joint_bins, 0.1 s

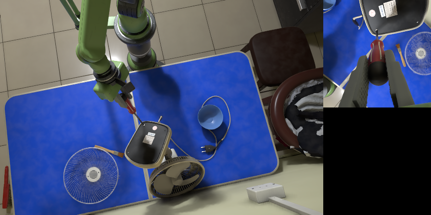R joints 17 0 122 -136 -52 -90, 349 -17 383, 38 26 -89, 87 -43 25, 24. Camera 525 87 1193, -19 1 -98, 4 100 0

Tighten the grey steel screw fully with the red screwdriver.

127 129 127 126 127 150 0
